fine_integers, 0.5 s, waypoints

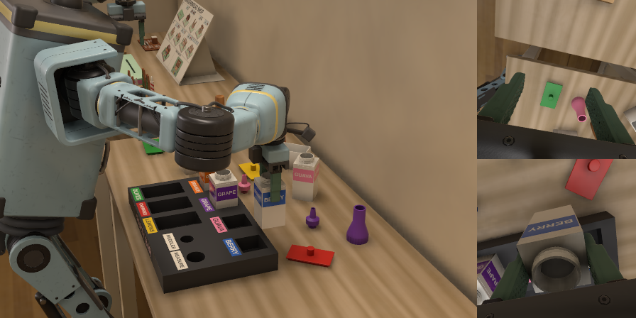R 375 -387 147, 1 -1 -100, -19 -98 1, 56. L 350 436 292, 0 0 -100, 99 -17 0, 71. Base. Camera -287 -1472 829, 43 80 -43, 88 -48 -1
37494,-38711,14702,31196,-3040,110,5567,34970,43575,29226,-24005,-20209,35,7068,0,0,0

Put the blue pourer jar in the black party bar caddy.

30671,-42146,14153,31235,-2633,1,5071,34923,43550,29268,-24011,-20153,58,7068,46,34,2
